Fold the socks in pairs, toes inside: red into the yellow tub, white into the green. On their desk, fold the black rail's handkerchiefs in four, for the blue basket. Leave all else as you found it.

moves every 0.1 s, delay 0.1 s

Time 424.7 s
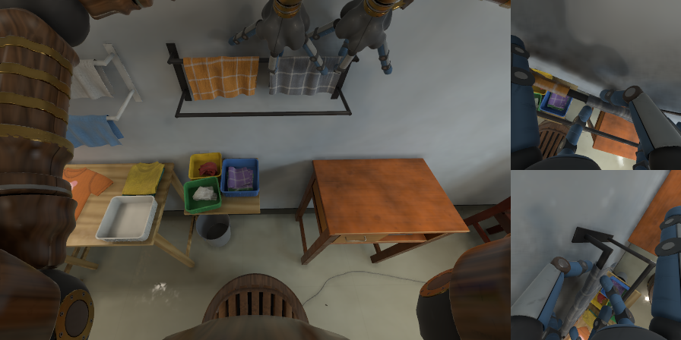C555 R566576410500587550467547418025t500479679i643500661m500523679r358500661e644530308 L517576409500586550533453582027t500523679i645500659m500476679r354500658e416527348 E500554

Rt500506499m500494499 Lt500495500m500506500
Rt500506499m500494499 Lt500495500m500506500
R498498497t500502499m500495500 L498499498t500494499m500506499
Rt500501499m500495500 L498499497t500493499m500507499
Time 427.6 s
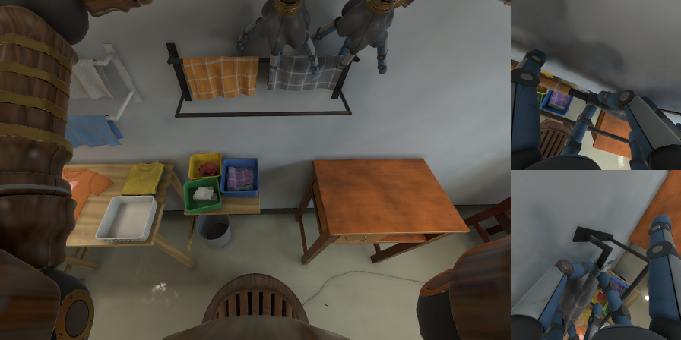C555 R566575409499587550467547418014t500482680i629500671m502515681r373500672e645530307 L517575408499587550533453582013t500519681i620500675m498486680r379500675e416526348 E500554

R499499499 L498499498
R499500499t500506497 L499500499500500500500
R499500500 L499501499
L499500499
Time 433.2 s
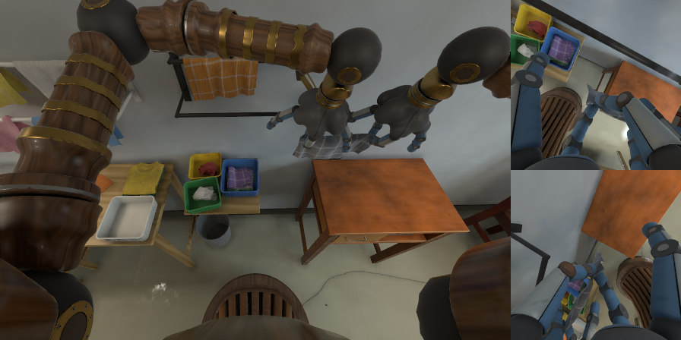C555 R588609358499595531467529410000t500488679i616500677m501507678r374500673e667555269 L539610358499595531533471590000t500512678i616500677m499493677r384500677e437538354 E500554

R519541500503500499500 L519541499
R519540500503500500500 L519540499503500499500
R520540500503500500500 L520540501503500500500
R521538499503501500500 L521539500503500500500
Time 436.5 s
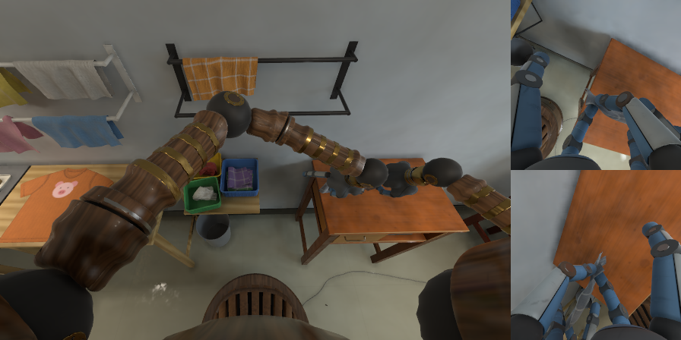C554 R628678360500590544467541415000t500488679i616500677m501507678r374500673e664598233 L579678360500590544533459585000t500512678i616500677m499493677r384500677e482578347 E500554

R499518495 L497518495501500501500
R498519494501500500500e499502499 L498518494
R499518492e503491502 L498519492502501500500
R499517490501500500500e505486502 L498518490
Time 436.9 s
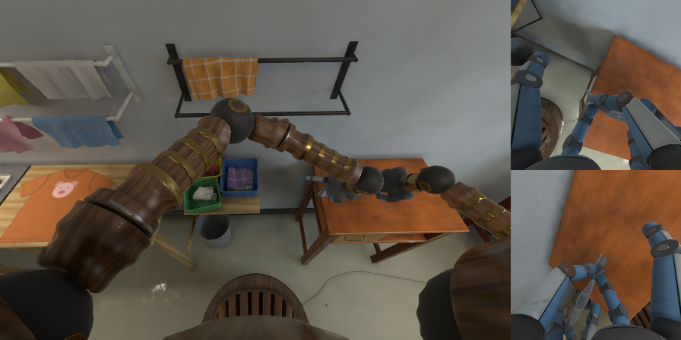C554 R627686359500589545467542416000t500488679i616500677m501507678r374500673e663600232 L578685359499589545533458584000t500512678i616500677m499493677r384500677e484583346 E500555

R498516487501500500500e505486500 L498517486
R499515483e504486497 L499516483501500500500
R500514479501500500500e503486494 L500515479
R500514476e503485491 L500514476501500500500
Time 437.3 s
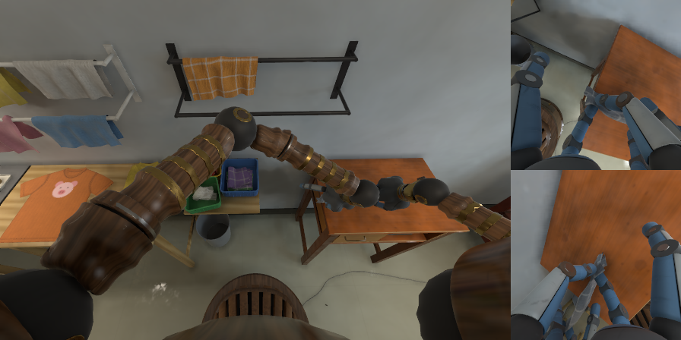C554 R627693354500589546467543416000t500488679i616500677m501507678r374500673e665594231 L578693354499589546534456583000t500512678i616500677m499493677r384500677e486588344 E500555

R499513475501500500500e502487491 L499514475501500500500
R499512476501500500500e502487491 L499512476
R499512476501500500500e502488490 L499511476502500500500
R500511475501500500500e501489490 L499511476
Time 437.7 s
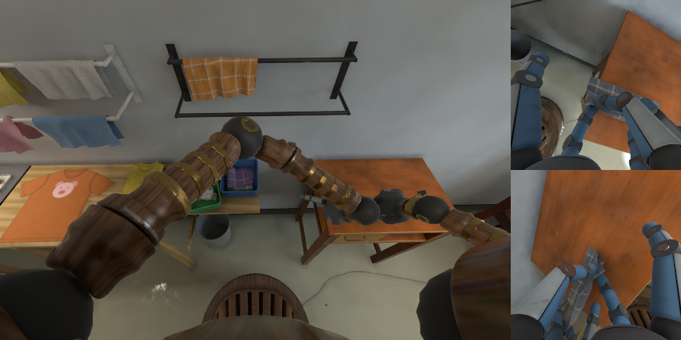C554 R627699344500588548467545417000t500488679i616500677m501507678r374500673e665589226 L578700344499588548534455583000t500512678i616500677m499493677r384500677e490592341 E500555

R500510475502500500500e500490490 L499511476502500500500
R500509476e499492489 L500509476
R499508476501500500500e501488492 L500508476501500500500
R499507478501500500500e503484498 L499507477501500500500
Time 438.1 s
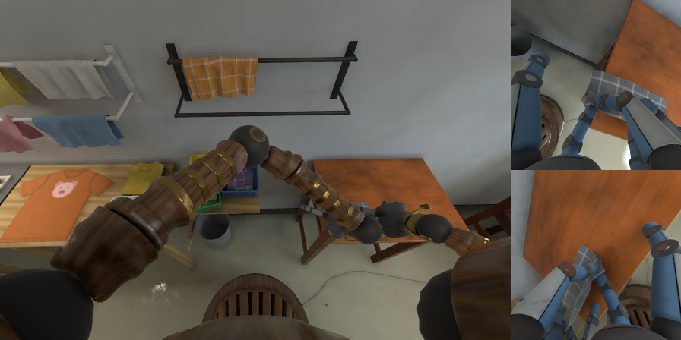C554 R628704334500587550467547418000t500488679i616500677m501507678r374500673e665586220 L578705334499587550534453582000t500512678i616500677m499493677r384500677e494596337 E500555

R500506479501500500500e503484500 L499507479502500500500
R499506480501500500500e503485500 L500506481
R499507481502500500500e502489501 L500507481502500500500
R499506484e502491501 L499506484
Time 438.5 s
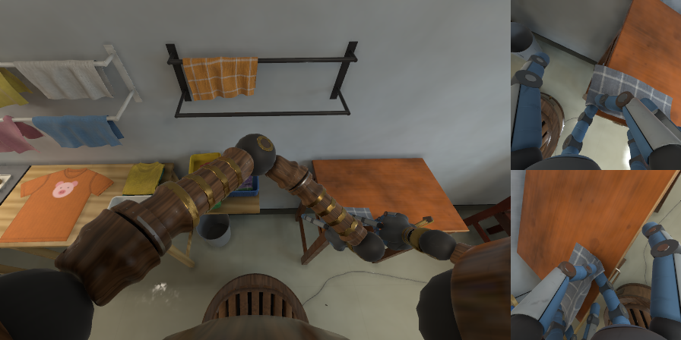C554 R628708325500586551466549419000t500488679i616500677m501507678r374500673e665580218 L578708325499586552534451581000t500512678i616500677m499493677r384500677e498599333 E500555

R499504490e501496502 L499504490501500500500
R499500496500500500500e501497502 L499500497
R499499500e501499503
Re501500503
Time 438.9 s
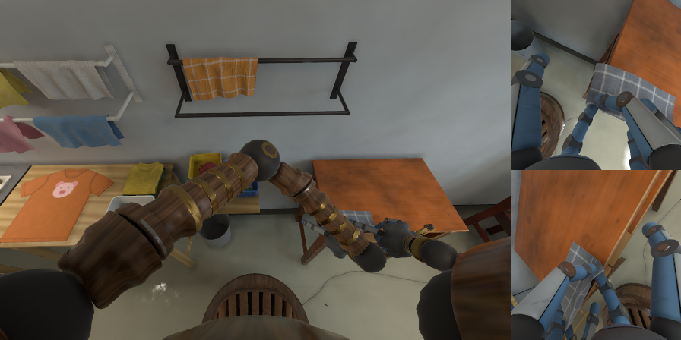C554 R628710320500585553466550420000t500488679i616500677m501507678r374500673e665578218 L578710321499585553534450580000t500512678i616500677m499493677r384500677e500601331 E500554

L499499499
hold
Rr496500497 L499499499
Rt500499498i508500497m499499497r495500496 Lt500502498i507500496m501499498r492500496
Rt500484500i517500491m499518500r486500490 Lt500515501i517500491m501483502r483500491
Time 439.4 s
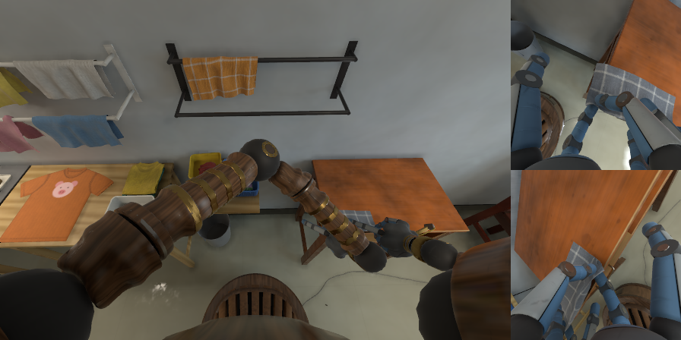C554 R628709321500585553467550420000t500488679i616500677m501507678r374500673e665578218 L578710321499585553534450580000t500512678i616500677m499493677r384500677e500601331 E500554

Rt500475501i522500487m499536504 Lt500518501i521500487m501472503r477500487
Rt500480501m500529502r480500484 Lt500522502i519500487m500473503r478500485
Rt500486501i515500489m500519501r489500490 Li514500489
Rt500494500i509500492m500507499r495500496 Li510500492r492500493
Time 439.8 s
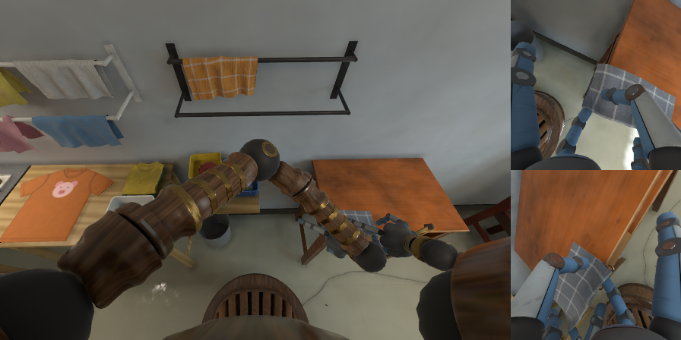C554 R628709321500585553467550420047t500466679i637500665m500533680r361500664e666578218 L578710321499585553534450580039t500530679i636500666m500471678r362500665e500601331 E500554

Rr495500496
hold
Rr497500497
hold
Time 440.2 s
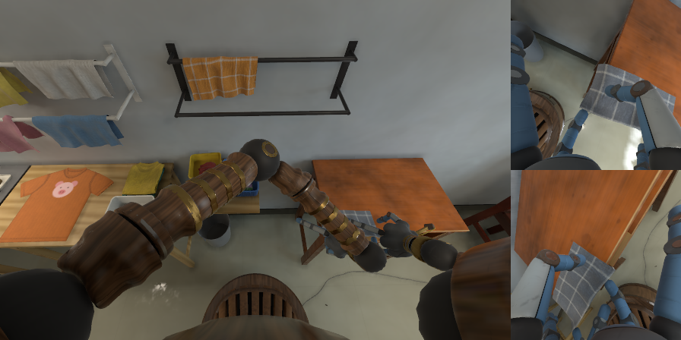C554 R628709321500585553467550420060t500460679i646500658m500540679r356500659e666578218 L578710321499585553534450580054t500537679i646500658m500463679r354500658e500601331 E500554

Rr498500498
R499497498r497500497 L499497498
R500488496497500500500 L500489494498500499500
R501479494493499500500 L500479490496500499500
R499474497492499500500 L497473492496500499500
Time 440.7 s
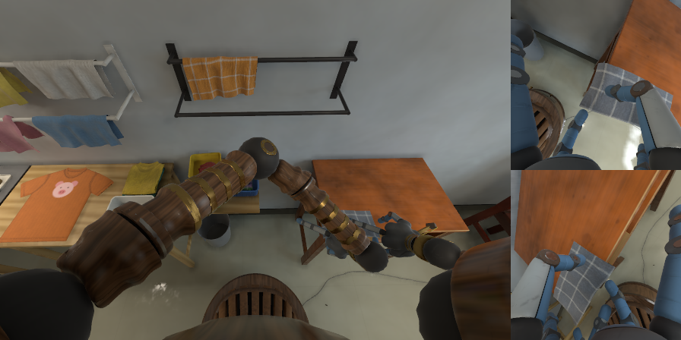C554 R628706320500587550467547418060t500460679i646500657m500540679r356500660e666575219 L578707319500586552533451581054t500537679i646500658m500463679r354500658e499600332 E500555

R497472501492500500500 L493472494496500500500
R496472503492500500500 L488469497496500500500
R496474504493500500500 L484468498497500500500
R495479505494501499500 L481468500497500500500
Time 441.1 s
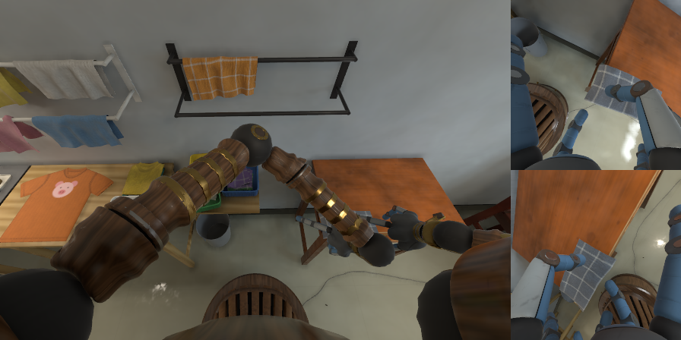C554 R627695320499592540467537413060t500460679i646500657m500540679r356500660e669554235 L575694317500589546533456583054t500537679i646500658m500463679r354500658e495594337 E500555

R495484504496503498500 L481468500
R494488503498505498500 L480467502498500501500
R494490503500506498500 L478467504
R493491503501507497500 L477466508
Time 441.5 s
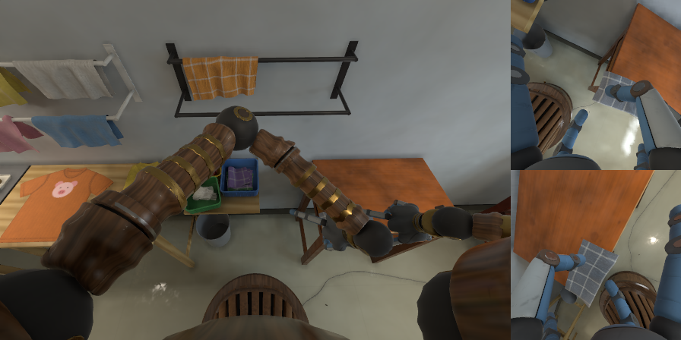C554 R626688321504594535463534414060t500460679i646500657m500540679r356500660e668544244 L567680317501590543534459585054t500537679i646500658m500463679r354500658e486586344 E500554

R492492504501508497500 L475467510499499501500
R491493504501508497500 L474467512
R490494504501508496500e503519502 L473467514e471475513
R489495503501508496500 L473467514499500500500
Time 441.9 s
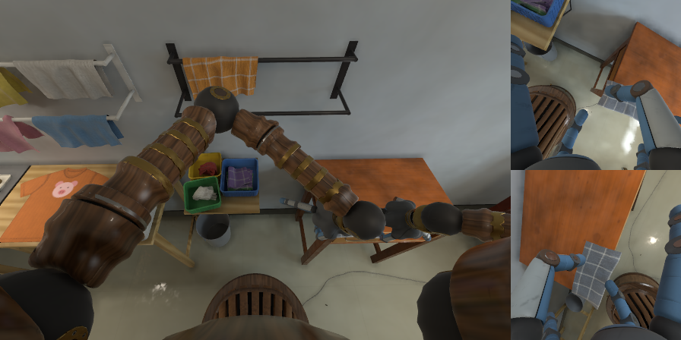C554 R623685324512593535454537419060t500460679i646500657m500540679r356500660e669549245 L556665322500591542533460585054t500537679i646500658m500463679r354500658e475577350 E500555

R488497502502508496500 L474468513
R486498502503509496500 L476469513
R483499501504510495500 L478470512
R479501501505512494500 L479471512
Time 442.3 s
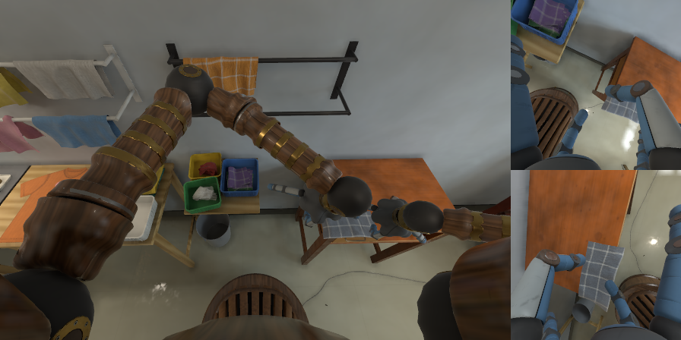C554 R618684325522591536446542427060t500460679i646500657m500540679r356500660e670560246 L545652329501591542534461586054t500537679i646500658m500463679r354500658e461567355 E500554

R474503501506513494500 L480472512
R470504501506513494500 L480473512501499501500
R467505501506512493500 L480474512
R466506501506512493500 L481474511501500501500
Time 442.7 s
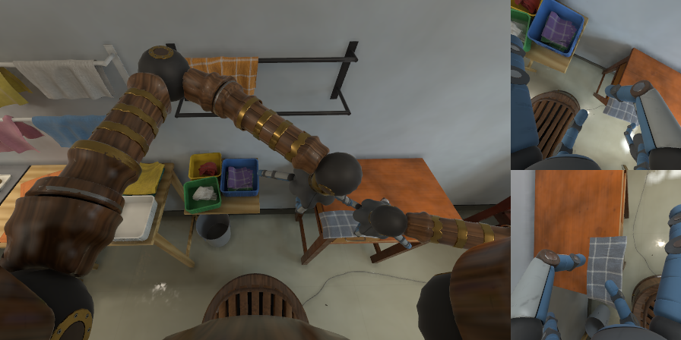C554 R607686326536585538437552442060t500460679i646500657m500540679r356500660e668583254 L537640334500591542533460585054t500537679i646500658m500463679r354500658e450559357 E500554

R465507501505513493500 L482475511
R465507501505513494500e465566535 L483476511501500500500
R467507501505512494500e464557533 L484477511
R475506500504508495500e473527540 L488483507
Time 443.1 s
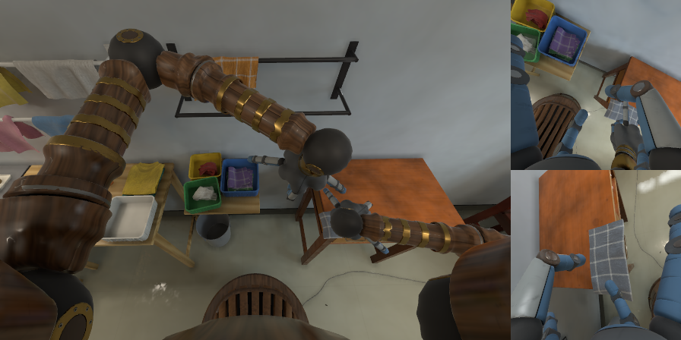C554 R594688326550579536433562459060t500460679i646500657m500540679r356500660e657611270 L530629339500590543534459585054t500537679i646500658m500463679r354500658e439551357 E500554

R484504500502505497500e484496549 L492489504
R490504500501503498500e487475560 L494492503
R491503500501503498500e482465568 L495493503501500500500
R491501501501504498500e478471560 L494492502
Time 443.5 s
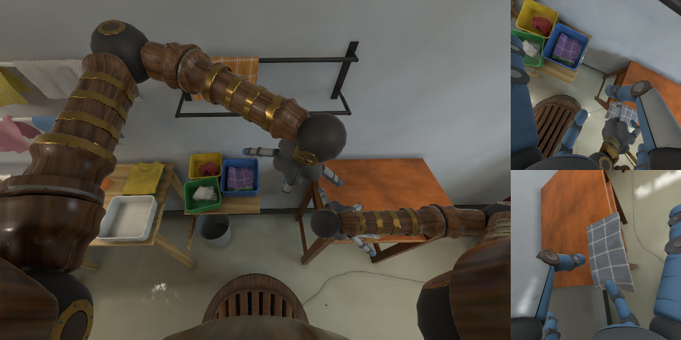C554 R588691327557575535433567467060t500460679i646500657m500540679r356500660e648613291 L527624342500590543534459585054t500537679i646500658m500463679r354500658e434548356 E500555

R490501500501504498500e477482545 L493492502
R487504499502505498500e471486545 L492490503
R485507500502507498500e461485550 L491486505501499500500
R483509502502508497500e456490547 L489484507
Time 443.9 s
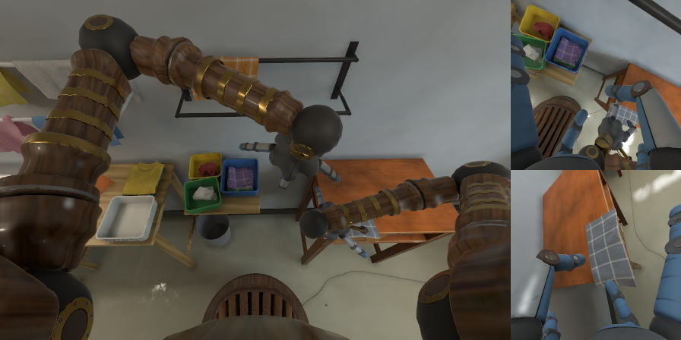C554 R583692327562571533433570474060t500460679i646500657m500540679r356500660e637604314 L524620344500590544534459585054t500537679i646500658m500463679r354500658e430545356 E500554

R480514502503509496500e453500540 L487482508501500500500
R479519502504510496500e451508532 L486480509502500500500
R479523502504510496500e455512524 L486480509
R480524502503509496500e459516516 L487481508
